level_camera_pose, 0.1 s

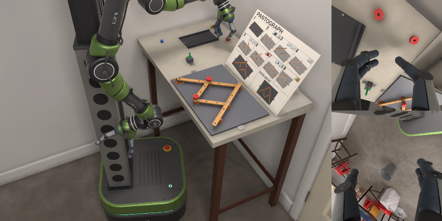R -265 1151 993, -52 85 -14, 85 52 -1, 126, tips 0 -75 146, 12 74 147, -12 74 147. L 263 982 1591, 0 100 -2, 75 -1 -66, 36, tips 0 28 145, 12 -26 147, -12 -26 146. Base. Camera 1869, -3 69 73, 100 4 0
R434788498448585486585552499126t500500500i500500500m500500500 L566746648500600498575499434036t500500500i500500500m500500500 B500500500

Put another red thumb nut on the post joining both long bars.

R434788498449585486586552499126 L572747662500600500595500468036
